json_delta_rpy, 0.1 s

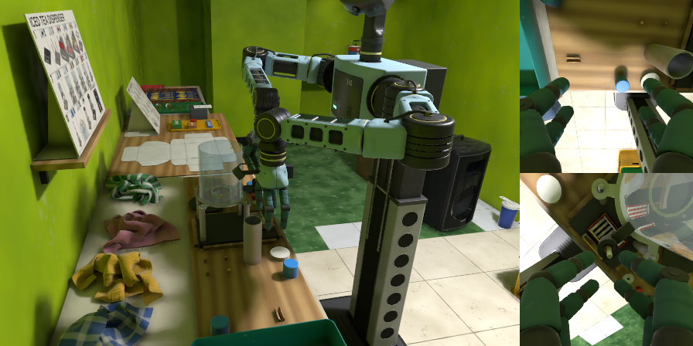R 372 -26 1002, 7 8 -99, 76 -65 0, 24, tips 19 -20 131, 19 21 131, -19 17 131, -19 -17 130. L 421 295 1022, 0 0 -100, -1 -100 0, 77, tips 18 47 132, 19 -47 131, -19 -47 132, -19 47 132. Base. Camera 640 1082 1484, -21 -89 -40, -97 23 2

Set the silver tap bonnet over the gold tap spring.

{"right": {"position": {"x": -2.6, "y": -14.3, "z": 4.8}, "rotation": {"roll": 2.0, "pitch": -1.9, "yaw": 1.0}, "grip": 0.37, "thumb": {"thumb_x": 0.0, "thumb_y": -9.0, "thumb_z": 0.0}, "index": {"index_x": 0.0, "index_y": 9.4, "index_z": -0.1}, "middle": {"middle_x": 0.0, "middle_y": 9.1, "middle_z": -0.1}, "ring": {"ring_x": 0.0, "ring_y": -9.2, "ring_z": 0.0}}, "left": {"grip": 0.70}}
